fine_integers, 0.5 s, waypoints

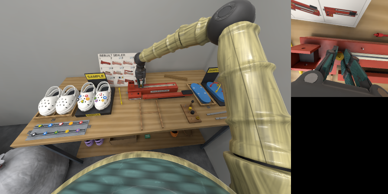R 801 94 83, 2 1 -100, -2 -100 -1, 20. Base. Camera 131 6 610, 70 5 -71, 7 -100 0
80141,9417,8329,-31342,334,-299,2031,0,0,0

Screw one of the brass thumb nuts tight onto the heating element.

80059,9559,8421,-27061,15651,-193,1565,13,1,2
